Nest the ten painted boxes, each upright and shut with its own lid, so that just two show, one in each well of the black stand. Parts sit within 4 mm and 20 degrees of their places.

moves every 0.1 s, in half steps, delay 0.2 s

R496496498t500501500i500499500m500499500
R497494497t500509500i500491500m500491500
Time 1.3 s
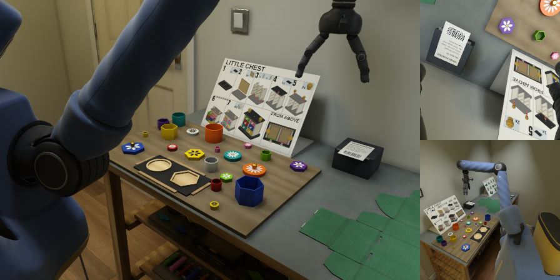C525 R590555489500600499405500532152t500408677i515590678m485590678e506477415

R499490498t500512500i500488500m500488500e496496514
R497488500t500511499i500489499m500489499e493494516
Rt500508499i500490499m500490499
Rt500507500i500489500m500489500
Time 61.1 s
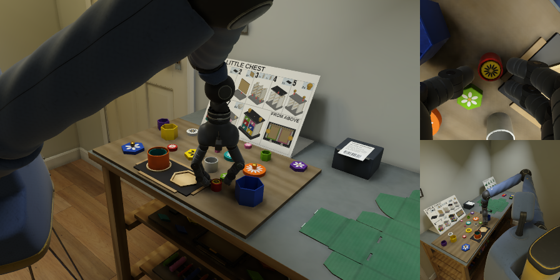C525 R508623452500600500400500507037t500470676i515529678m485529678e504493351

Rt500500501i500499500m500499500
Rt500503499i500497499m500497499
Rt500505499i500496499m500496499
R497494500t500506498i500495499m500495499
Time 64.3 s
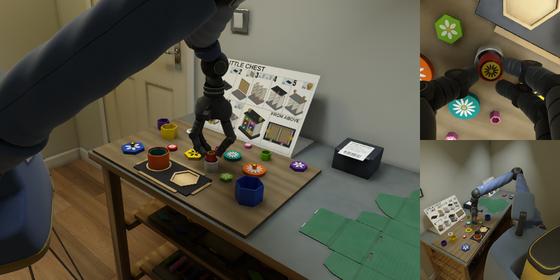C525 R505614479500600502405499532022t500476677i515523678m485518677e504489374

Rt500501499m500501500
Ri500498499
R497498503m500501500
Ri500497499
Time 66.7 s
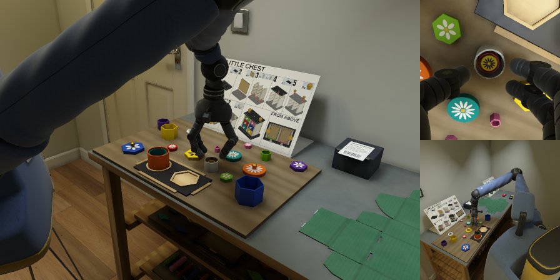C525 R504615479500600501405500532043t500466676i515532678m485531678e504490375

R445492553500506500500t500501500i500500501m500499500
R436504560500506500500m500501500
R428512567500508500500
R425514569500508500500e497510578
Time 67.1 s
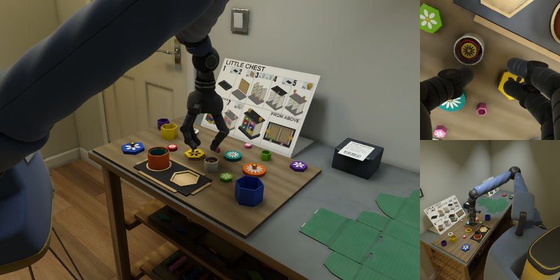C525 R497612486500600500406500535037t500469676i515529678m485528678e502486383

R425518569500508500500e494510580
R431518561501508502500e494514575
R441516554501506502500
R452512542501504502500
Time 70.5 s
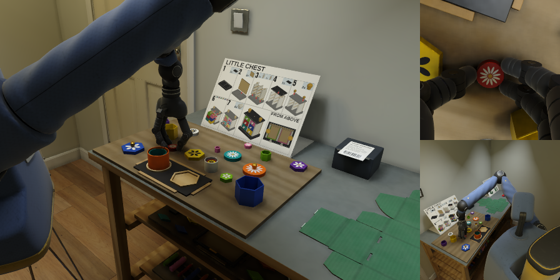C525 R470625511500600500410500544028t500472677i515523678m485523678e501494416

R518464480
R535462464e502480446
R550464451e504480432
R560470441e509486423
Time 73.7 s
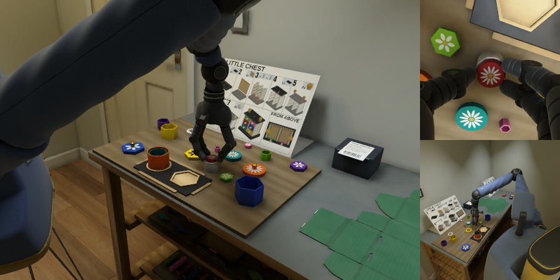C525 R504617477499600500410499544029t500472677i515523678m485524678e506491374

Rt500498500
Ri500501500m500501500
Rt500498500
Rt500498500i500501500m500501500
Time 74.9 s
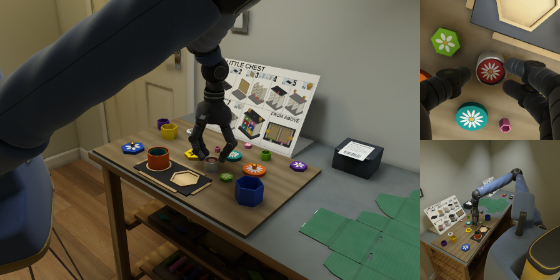C525 R505617477499600500410499544040t500466677i515529679m485529678e506491374

R500480513
R500486510e494492508
hold
hold
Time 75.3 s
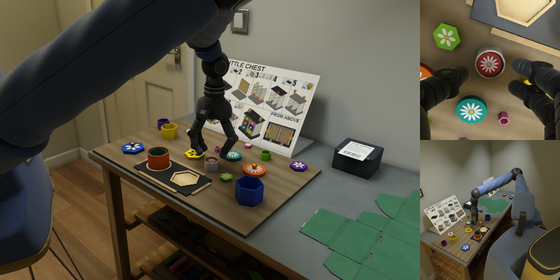C525 R505613478499600500410499544050t500463677i515536679m485535678e505490375

hold
R497512503
R497522503
R498522501
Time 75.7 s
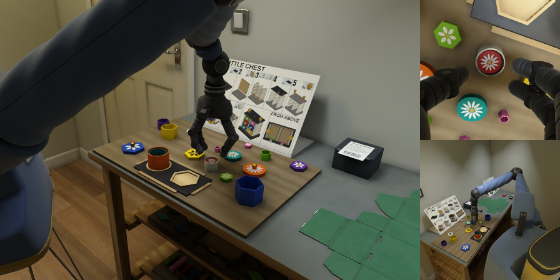C525 R505613478499600500410499544050t500463677i515536679m485535678e504489375

R498516501500500497500
R497514500
R496512501
R497510503
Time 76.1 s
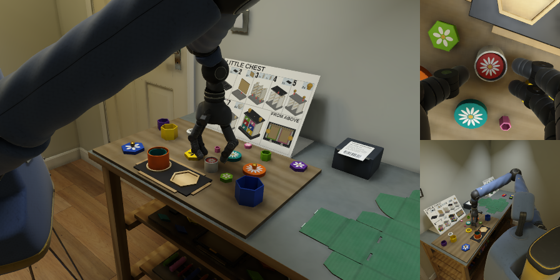C525 R505618479500600500410500544050t500463677i515536679m485535678e506491376

R498508501
hold
hold
hold
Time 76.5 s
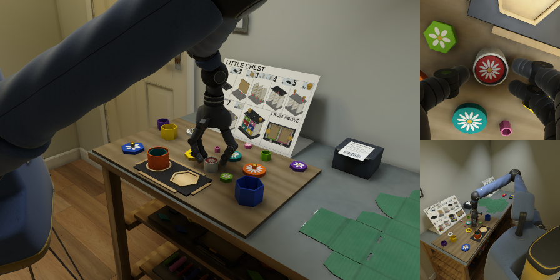C525 R505621479500600500410500544050t500463677i515536679m485535678e507493377

hold
Rt500505500i500495500m500495500
Rt500506500i500494500
Rt500506500i500494500m500495500
Rt500502499i500498499m500498499
Rt500505499i500496499m500496499
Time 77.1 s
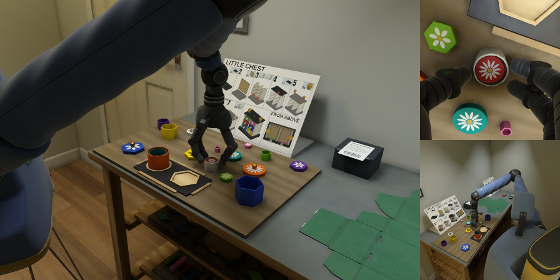C525 R505621479500600500410500544043t500467677i515532679m485532678e507493377

R497494503t500507498i500495498m500495499
R497492503t500506499
R497486500i500494499
R496480501
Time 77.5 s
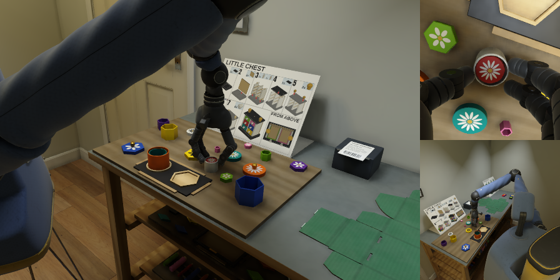C525 R505620479500600500410500544036t500471676i515530678m485528677e507493377

R488472502t500503499i500495499
R478464502t500502499e486480496
R458456503i500496499m500501500e482474497
R441452507t500501500e480472498
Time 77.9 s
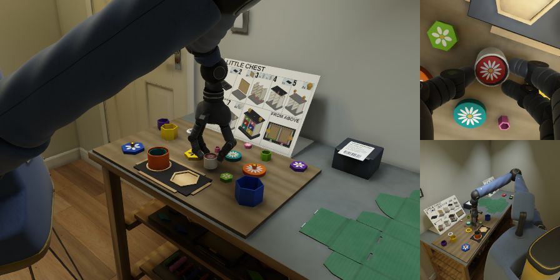C525 R504617479500600500410500544034t500471676i515531678m485526677e505491376

R428456507e481474502
R421460508t500503500i500495499e481476505
R415462507e482476507
R415464507500500503500e484478508
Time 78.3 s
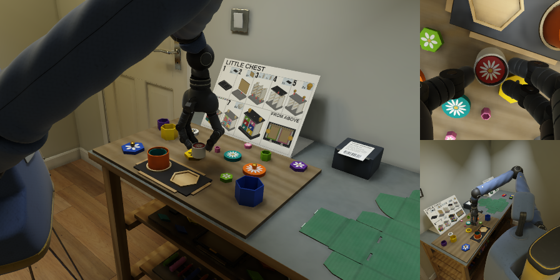C525 R493608480501600500410501544036t500470676i515530678m485527677e501484376

R424470508t500502499i500496499e486482509
R434480508i500497499
R451494504t500501500i500497500m500501501
R468502503
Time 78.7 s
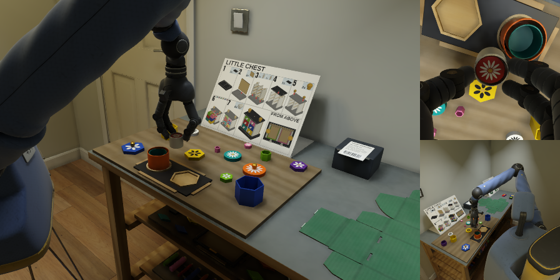C525 R476601481501600500410500544035t500471677i515530678m485527677e496479379

R484504503t500503499i500496499m500499500
Rt500503499m500499500
hold
R497498500t500502500i500497500
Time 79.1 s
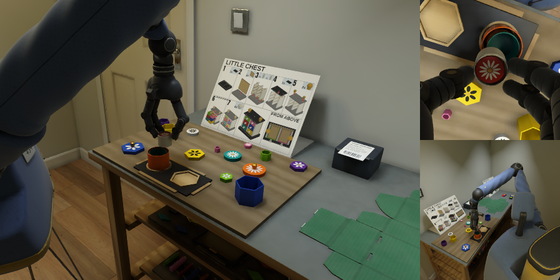C525 R469601482500600500410500544036t500470677i515530678m485528678e496478381

R494498499t500501500m500501500
R487502500
R479506499
R475510498
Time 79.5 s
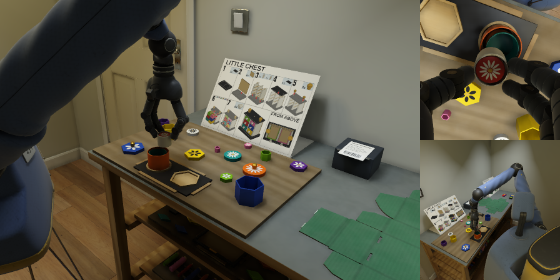C525 R469601482500600500410500544036t500470677i515530679m485527678e496478381

R476512496500500503500
R482512497
R489510499
R494508502
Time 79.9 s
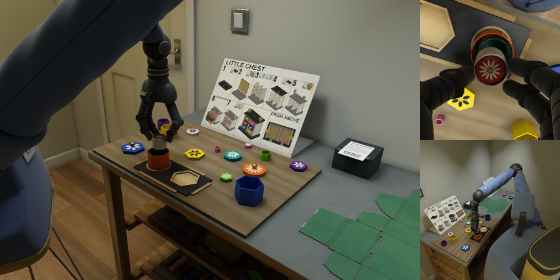C525 R465603481499600500410499544036t500470677i515530679m485528678e497479382

R496510501e503504500
R497514500
R498516501
R498516501
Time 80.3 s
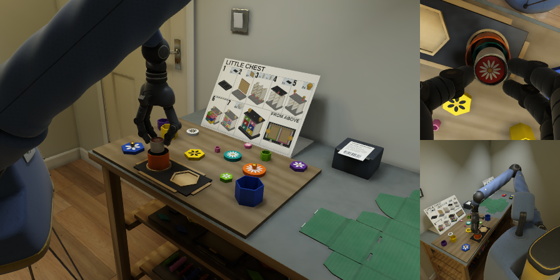C525 R463606481499600500410499544036t500470677i515530679m485528678e498481383

R498518501
R496512501
R496508501
hold
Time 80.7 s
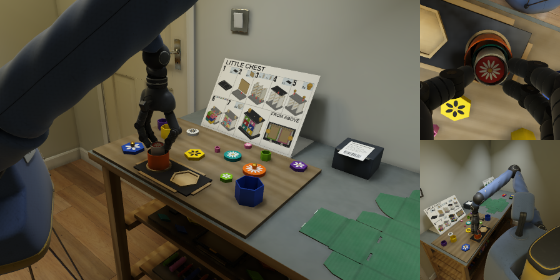C525 R464610481499600500410499544036t500470677i515530679m485528678e499483384

hold
Rt500495500i500504500m500504500
Rt500496500
Rt500495500i500504500
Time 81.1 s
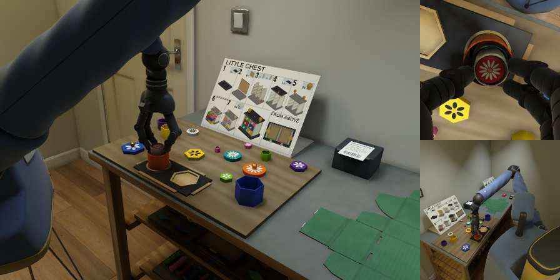C525 R463611481499600500410499544036t500470677i515530679m485528678e499483385

Rt500494500i500504500m500504500
Rt500494501i500504500m500504500
Rt500493501i500504500m500504500
Rt500492501i500504500m500504500
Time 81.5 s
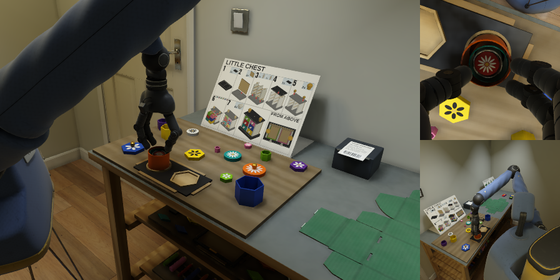C525 R463611481499600500410499544045t500466676i515534679m485532678e499483385

Rt500493501i500504500m500504500
Rt500494500i500504500m500504500
Rm500504500
Rt500500499
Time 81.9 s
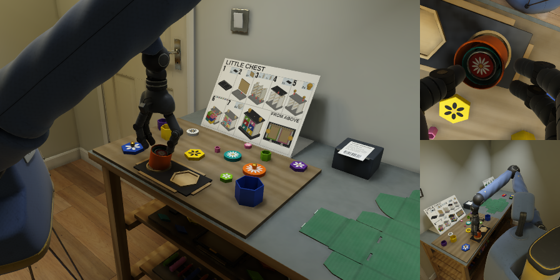C525 R463611481499600500410499544058t500457677i515539679m485537678e499483385

Rt500503499
R498496501t500505499i500494499m500496500
R498492501500500497500t500512500m500495500
R497488500500496497500t500511500i500494499m500495500
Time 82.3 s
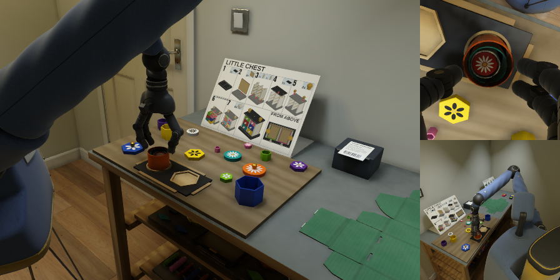C525 R463611481499600500410499544063t500455677i515541679m485540678e500483385

R494490492500484497500t500505500i500495500m500495500
R494494487499468498500t500504500i500495500m500495500e496492485
R495498488500450500500t500502500i500495500e494492489
R497498497500434500500t500504500i500499500m500499500e495492494
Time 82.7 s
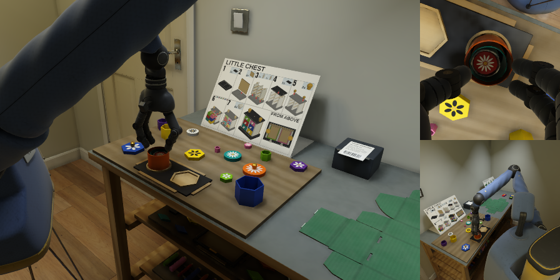C525 R463609480500600500408500540047t500466676i515535678m485535678e499482384

R498498501500418500500t500501500i500499500m500499500
R497498503500408497500m500499500e494492499
R498498501500402497500i500499500
R497498500502400499500e489488496
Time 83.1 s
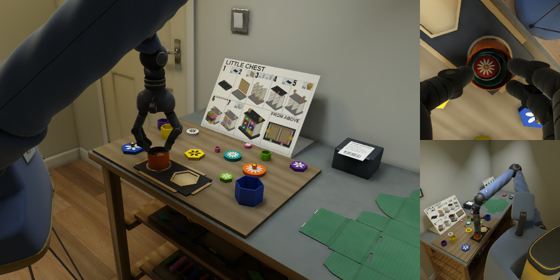C525 R463609479500600500400500494040t500469676i515531678m485532678e497480383

R497498500500402500500
R497498500500402500500
R497498503502404499500e492492499
R498498501502402499500
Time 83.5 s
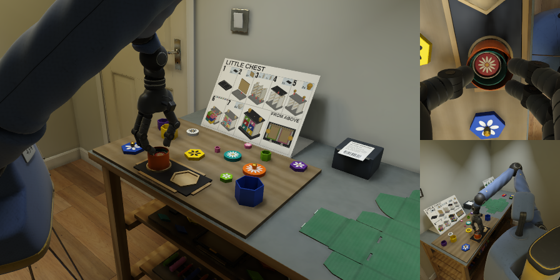C525 R463609479500600500430500429040t500469676i515531678m485531678e495477383

R498496501500402497500e489488499
R498498501499404498500
R496498501500402500500e490490500
R496498501500402500500
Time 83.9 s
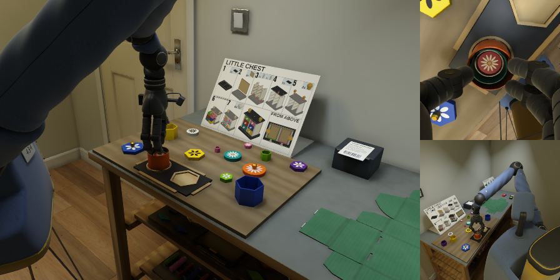C525 R463609479500600500493500400040t500469676i515531678m485531678e492475384

R498498501502402499500e490490498
R498498501502406499500
R497498500502420499500
R497498500500440500500e494494499
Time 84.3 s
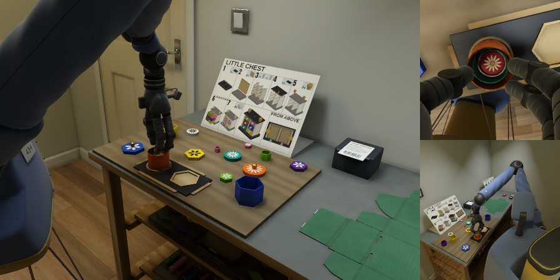C525 R463609479500600500561500421040t500469676i515531678m485531678e490472384

R498498501500466500500
hold
hold
R510498497
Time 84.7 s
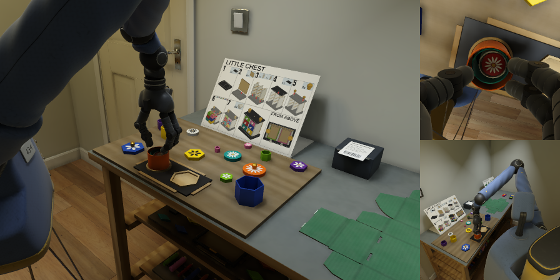C525 R463609479500600500590500456040t500469676i515531678m485531678e488470384

R522498492
R528500490
R525500490
R516504494
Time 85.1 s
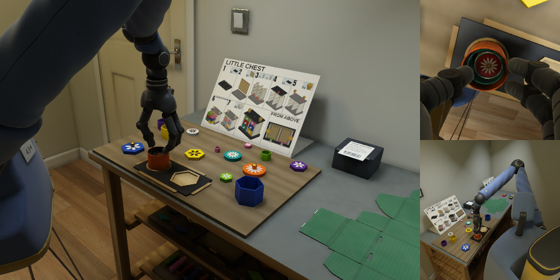C525 R465609478500600500590500456040t500468676i515531678m485531678e489471382

R504512499
R498516501499500498500
R496514501
R497510500
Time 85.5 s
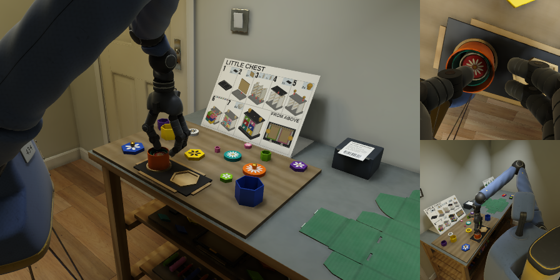C525 R469611476500600501590501456040t500468676i515531678m485531678e491473380

R498508501
R498504501
hold
R496498501
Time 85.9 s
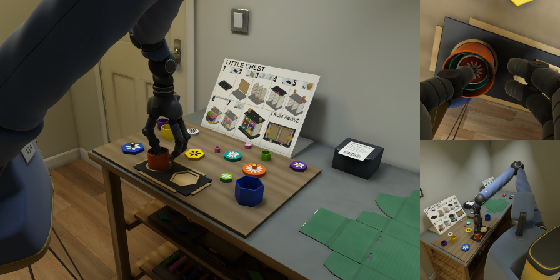C525 R469614476500600500590500456040t500468676i515531678m485531678e492474382

R493498504t500499500
R493498504
R493498504
R493498504
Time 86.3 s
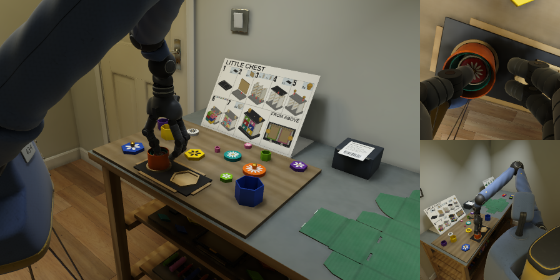C525 R469614477500600500590500456040t500468676i515531678m485531678e492474383

R493498504
R494498502
hold
R500494500
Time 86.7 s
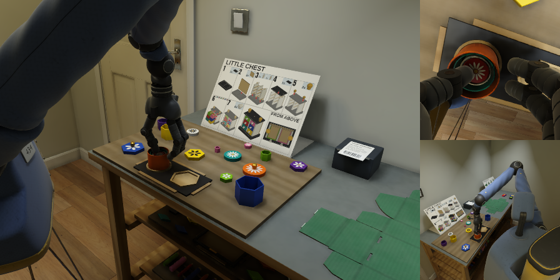C525 R468614477500600500590500456040t500468676i515531678m485531678e492474383

R502492499
R502486499
R500482500e491490489
R500478500
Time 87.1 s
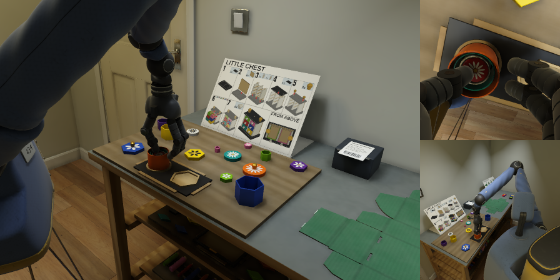C525 R468613477500600500590500456040t500468676i515531678m485531678e491474383

R496480501
R487488506
R476494509
R470498511
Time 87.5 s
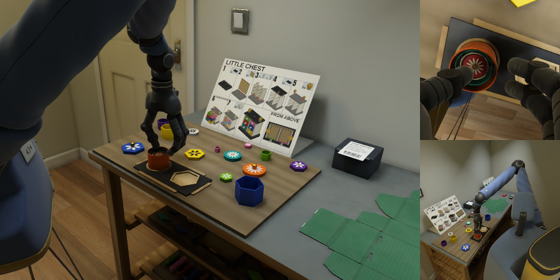C525 R468610477500600500590500456040t500468676i515531678m485531678e489471381

R470498511
R481500505
hold
hold
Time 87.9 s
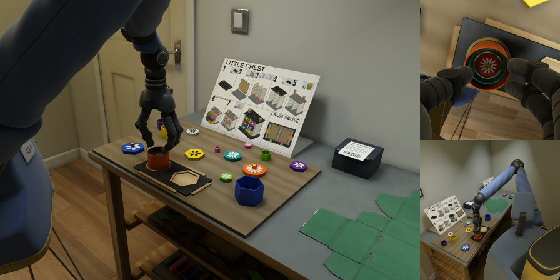C525 R463609479500600500590500456041t500468676i515531678m485531678e488470384

hold
R497486505t500495500i500505500m500505500
R499476511t500494500i500506500m500506500
R507474528500508500500
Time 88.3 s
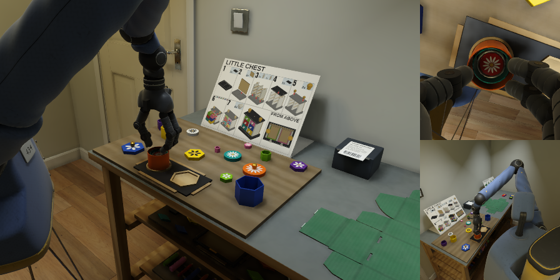C525 R463609479500600500590500456041t500468676i515531678m485531678e488471384

R514480545500516500500e496498529
R521490566500524500500e498504551
R526498582500530500500e505514566
R531504594500536500500e509522578
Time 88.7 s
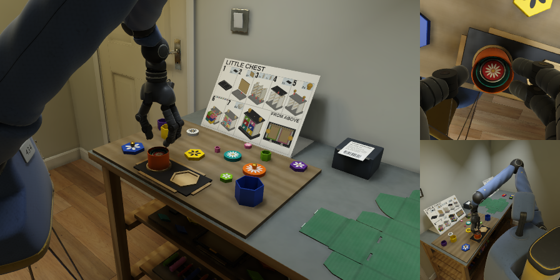C525 R464605484500600500587500451052t500462676i515536678m485536678e487469387

R532508598500538500500e508526582
R533510603502540499500
R533512603502540499500
R533516600502540499500
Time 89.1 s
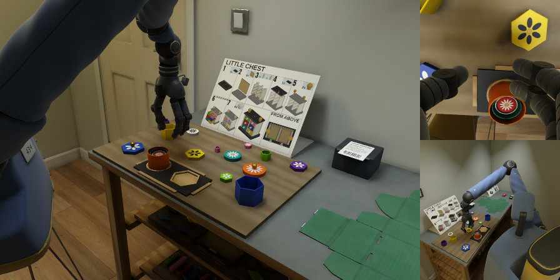C525 R471606503499600499572500431052t500462676i515536678m485537678e488473403

R533520600502538499500
R530522600500538497500
R530524597500538497500
R526524585502534499500
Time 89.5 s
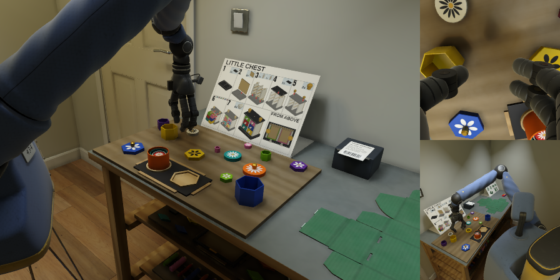C525 R479609524499600500549500413052t500462676i515536678m485537678e489481422

R523526569502530499500
R515528547502522499500
R509528526503512497500e502524527
R502516509503506497500e502512512
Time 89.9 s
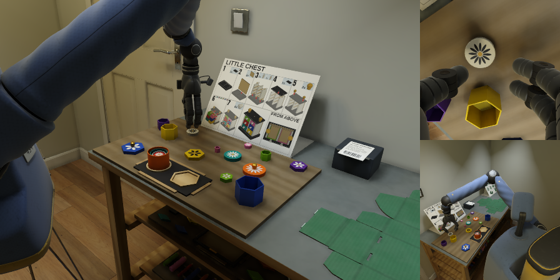C525 R485615543499600499525499403052t500462676i515536678m485537678e488490438

R497502503e503506503
hold
hold
R499512498
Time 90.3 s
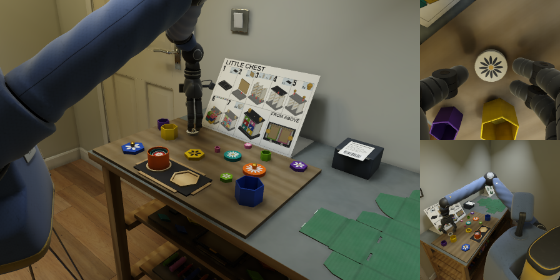C525 R486619546500600500519500402052t500462676i515536678m485537678e488493441

R499524498
R499524498
R500516500
R499512498
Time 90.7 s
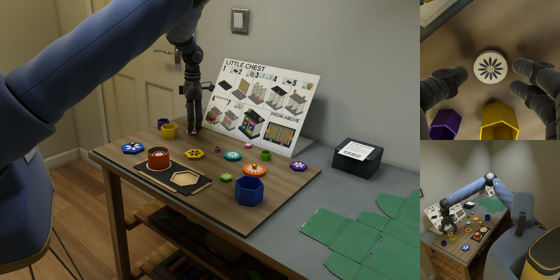C525 R486621546500600500520500402052t500462676i515536678m485537678e490495442

R497512500
R497510500
R498506501
R498504501
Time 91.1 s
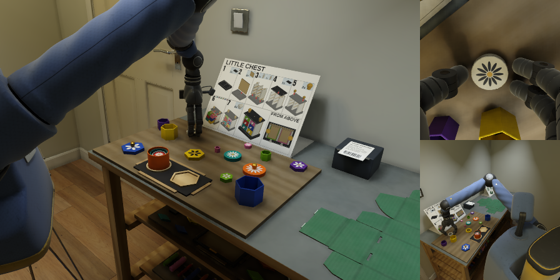C525 R486625546500600500520500402052t500462676i515536678m485537678e491497442

hold
R498502501500500500500
Ri500501501
Rt500504500i500497500m500496500
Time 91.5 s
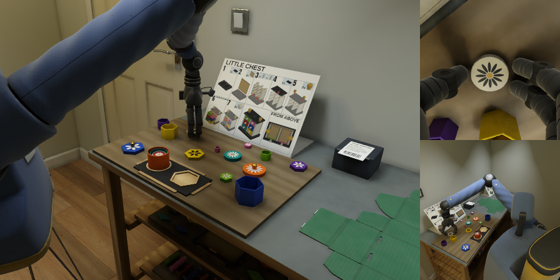C525 R486626546500600500520500402052t500462676i515536678m485537678e491497443

Rt500505500i500496500
hold
Rt500505500i500496500m500495500
R498502501t500504500i500496500
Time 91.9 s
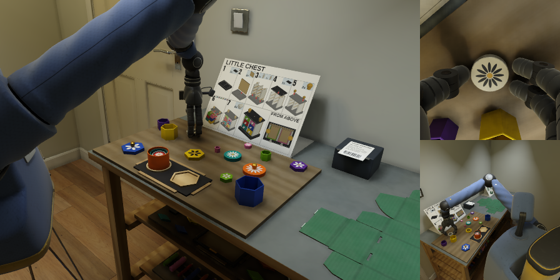C525 R486626546500600500520499402049t500465676i515536678m485536678e490497443

Ri500496500
Rt500501500i500499500m500498500
Rt500501500i500498500m500498500
Rt500502500
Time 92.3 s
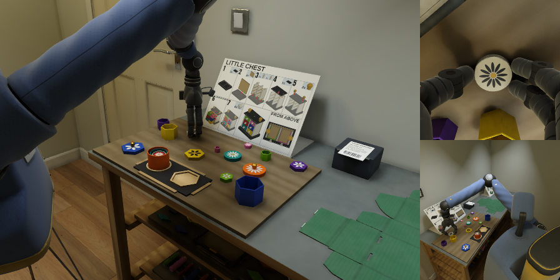C525 R486626545500600499519499402043t500469676i515535678m485535678e490497443

R498500501m500497500
R498496501
R498488501i500497500
R497478500i500497500
R494466489500506500500t500502500
R488456479500516500500t500503499
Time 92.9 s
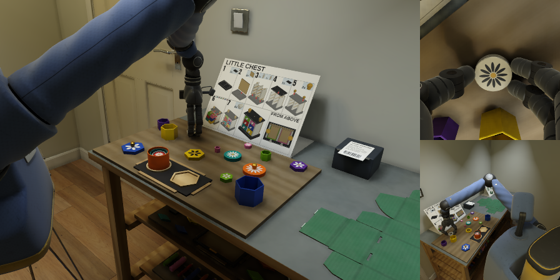C525 R487624546500600500520500402042t500470677i515534678m485534678e490496443

R479454458500524500500m500498500
R472456438500530500500
R465460420500536500500
R462466412498540501500e523482424
